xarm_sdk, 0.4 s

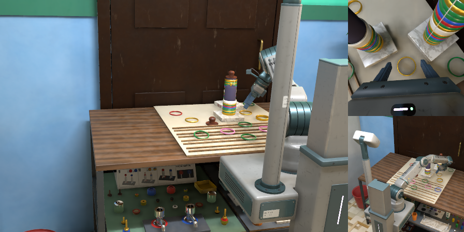R 753 -138 60, 21 45 -87, 91 -41 1, 80. Base. Camera -997 682 599, 92 -23 -31, -23 -97 3
arm.set_servo_cartesian([752.9, -138.4, 59.7, 179.4, -29.8, 66.0])
arm.set_gripper_position(618)
base.move(0.0, 0.0, 0.0)

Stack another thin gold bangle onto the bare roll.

arm.set_servo_cartesian([753.6, -137.3, 27.2, 179.5, -29.8, 66.0])
